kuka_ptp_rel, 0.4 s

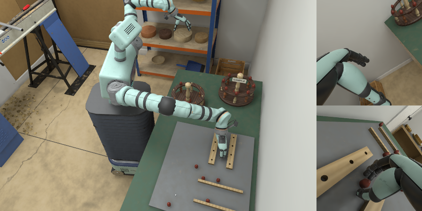R joints 106 51 -125 57 120 -91 144, 633 -419 903, 0 -1 -100, -1 -100 1, 28, tips 13 19 105, 20 60 106, 5 60 105. L joints 62 127 -30 123 132 -74 52, 401 369 1147, 0 0 -100, -100 0 0, 81, tips 13 10 103, 18 -89 104, 3 -90 105. Torso joints 206. Base. Camera 452 -1070 2014, -12 65 -75, 99 10 -8

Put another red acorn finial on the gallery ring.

R: PTP_REL {A1 -0.14, A2 -0.12, A3 0.08, A4 -0.30, A5 0.02, A6 0.00, A7 -0.15}
R: GRIP(18.0)
R: SET_thumb({thumb_x -0.1, thumb_y 4.4, thumb_z 0.0})
R: SET_index({index_x 0.1, index_y -6.9, index_z -0.2})
R: SET_middle({middle_x 0.0, middle_y -5.3, middle_z 0.0})
L: PTP_REL {A1 -0.08, A2 -0.11, A3 0.11, A4 -0.04, A5 -0.05, A6 -0.08, A7 0.09}
